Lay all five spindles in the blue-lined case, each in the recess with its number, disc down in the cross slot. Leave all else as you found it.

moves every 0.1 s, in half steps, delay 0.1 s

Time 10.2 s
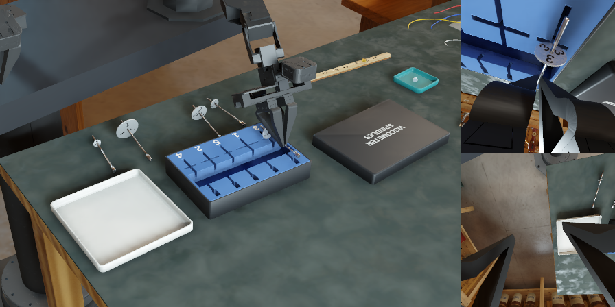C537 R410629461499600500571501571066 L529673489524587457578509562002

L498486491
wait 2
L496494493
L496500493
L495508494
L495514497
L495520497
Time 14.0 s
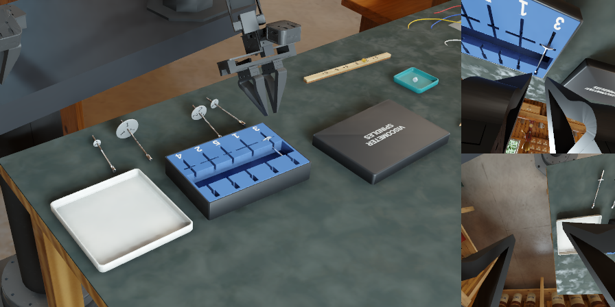C537 R410629461499600500571501571066 L522660499529586457574509567019

L438468611494486490500
L441490605494488490500
L446506593494492490500
L455516576493496492500
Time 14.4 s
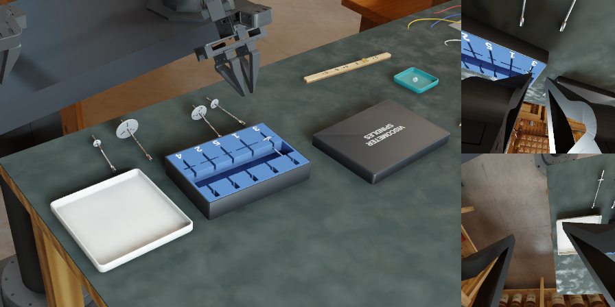C537 R410629461499600500571501571066 L513663517536585462567505574019

L464522559
L476532540495500497500
L484536524497502497500
L491528511
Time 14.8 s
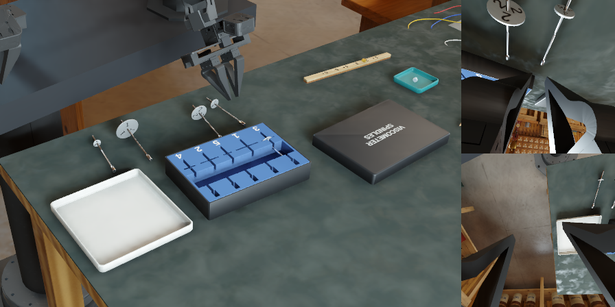C537 R410629461499600500571501571066 L508672527539585464565502576019

L494524505
L497522503
L497514500
hold
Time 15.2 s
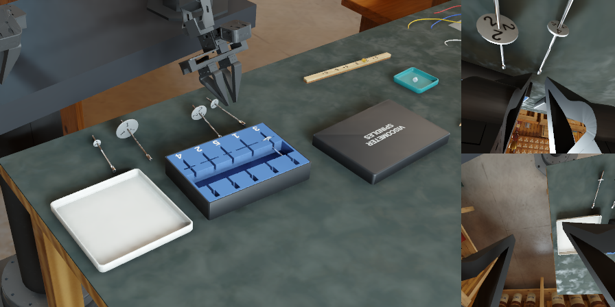C537 R410629461499600500571501571066 L507676529539584463566502575019

L497502497500500500500
hold
hold
hold
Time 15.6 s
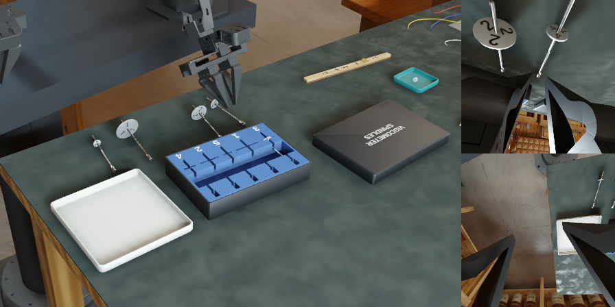C537 R410629461499600500571501571066 L507677529539584464565502576019

L497494497
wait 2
L498502501
L498512504499500498494
L498522504500500497500
L497526503
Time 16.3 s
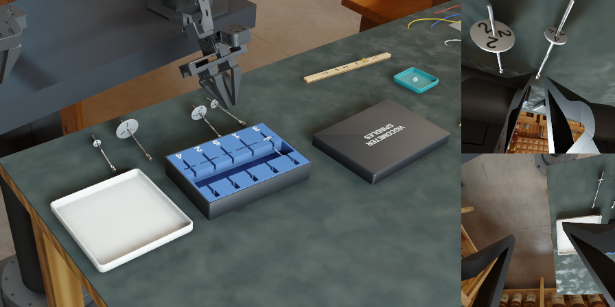C537 R410629461499600500571501571066 L507678530540584464565502576013

L497526500
L496520498
L496514498
hold
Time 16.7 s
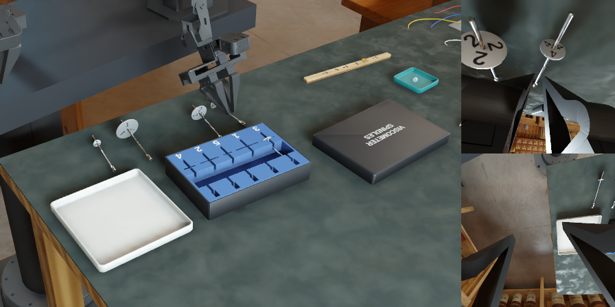C537 R410629461499600500571501571066 L507682530541584464565501576013

hold
hold
hold
L497498497497502500487
hold
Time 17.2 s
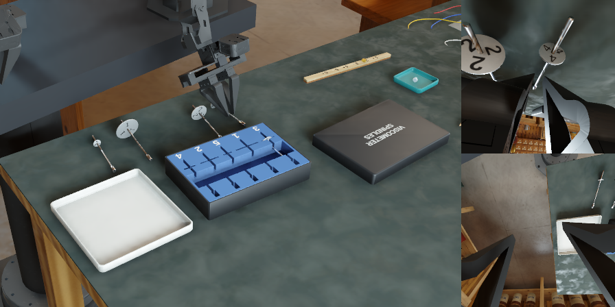C537 R410629461499600500571501571066 L507683530541584464565501576013

hold
hold
L497496500500500500500
hold
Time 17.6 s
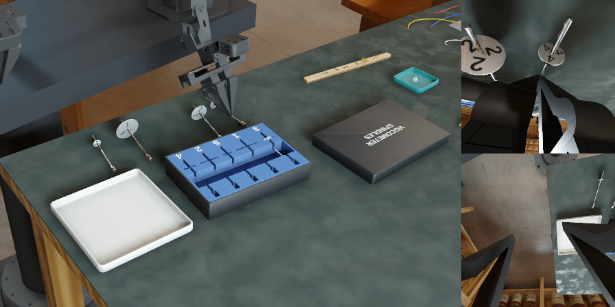C537 R410629461499600500571501571066 L507683530541584464565501576002

hold
L498458489494502500500
L497420479489502499500
L497392457484502503500
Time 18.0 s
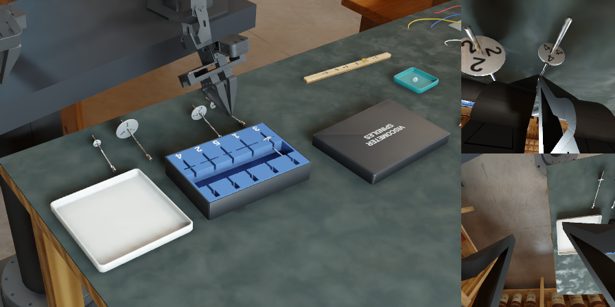C537 R410629461499600500571501571066 L507683530540584464566501575002

L496370429477504507500
L489388400477506513500
L485418383478508517500
L480436368476510518500
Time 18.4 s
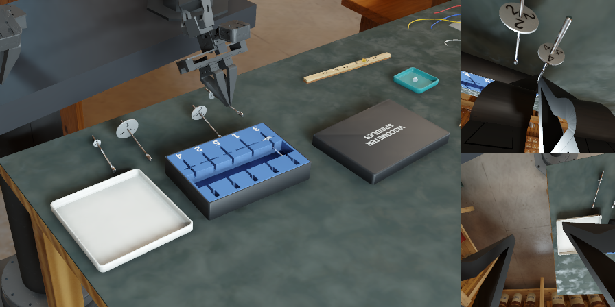C537 R410629461499600500571501571066 L505671521536584458568507573002

L478462363477510520500
L475470359475510520500
L475468357475510520500
L474466355475510520500
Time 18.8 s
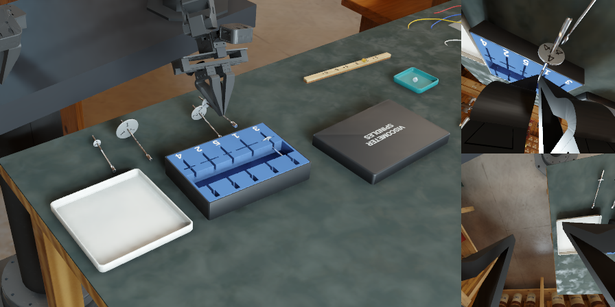C537 R410629461499600500571501571066 L501666501524582448571522567002

L474466355476510518500
L472468362479508516500
L470472372479508513500
L470480388484508509500
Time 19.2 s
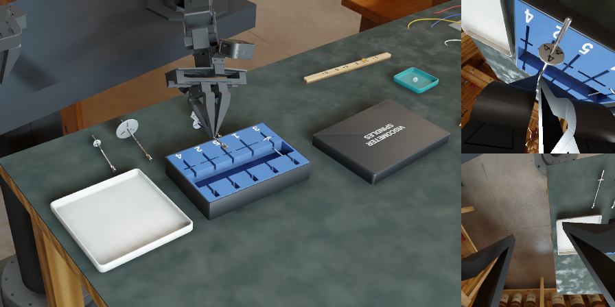C537 R410629461499600500571501571066 L498664479514577438572535560002

L472488405
L480498432
L487502455
L492504475496502501500
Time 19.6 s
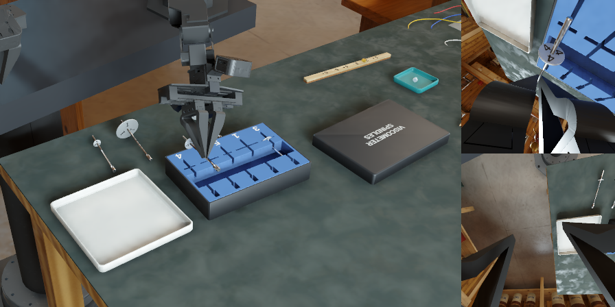C537 R410629461499600500571501571066 L495666466510575435572539557002

L494506487
L493508492
L495510497
L495504497
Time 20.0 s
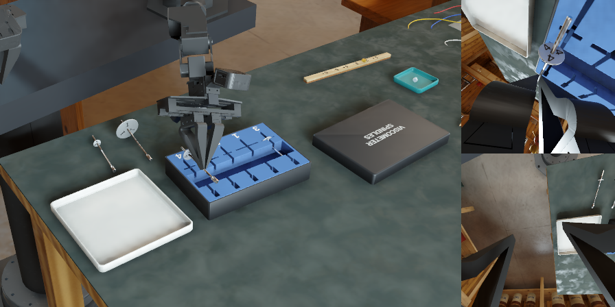C537 R410629461499600500571501571066 L494669464510575435572540556002

hold
hold
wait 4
L495492497497500500500
L494496500498500501500
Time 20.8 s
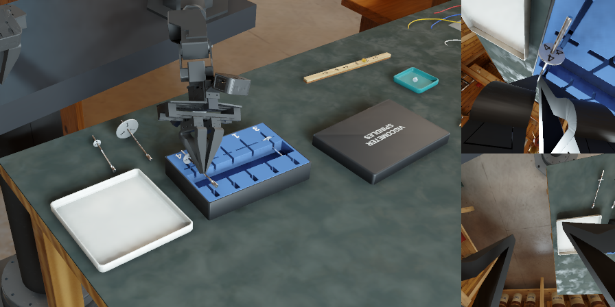C537 R410629461499600500571501571066 L494670464510575435572540556002

L493502498
L495504497
L495502497
L495500497
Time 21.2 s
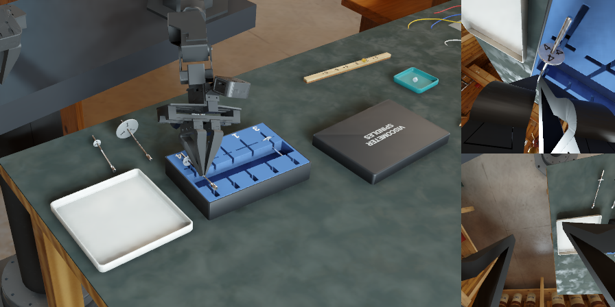C537 R410629461499600500571501571066 L494672465509576435572540557002

L495496497
hold
hold
hold
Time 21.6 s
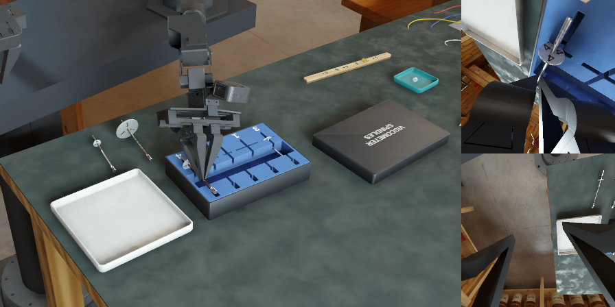C537 R410629461499600500571501571066 L494674465509576435572540557002

hold
L498490494
L499498496
L502504496
L502510496
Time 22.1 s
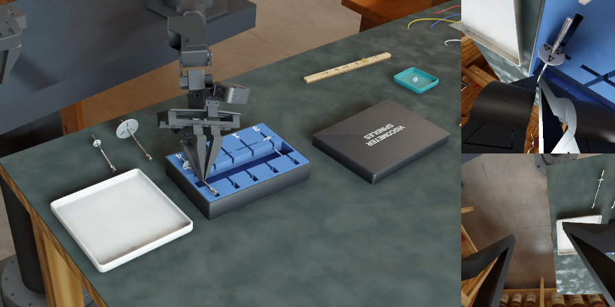C537 R410629461499600500571501571066 L494674465509576435572540557002

L502512496
L500514497
hold
L499496496
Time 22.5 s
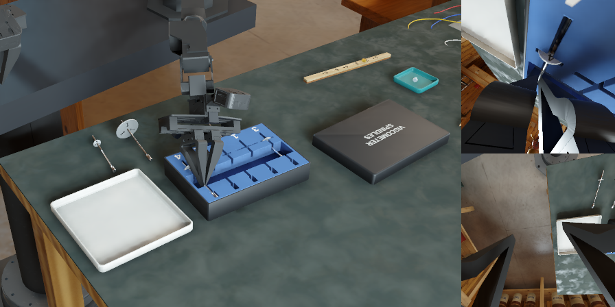C537 R410629461499600500571501571066 L494678465509576435572540557002

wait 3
L498492494
L496494495
L495496494
hold
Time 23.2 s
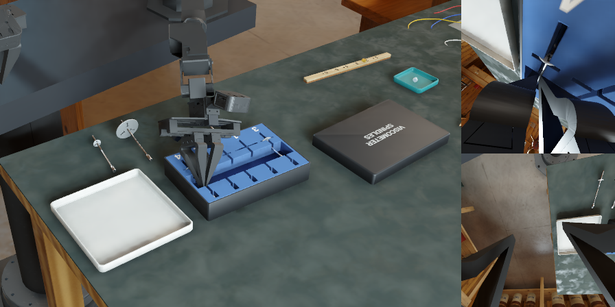C537 R410629461499600500571501571066 L494678465509576435572540557002

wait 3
L498498494
L499502496
hold
hold
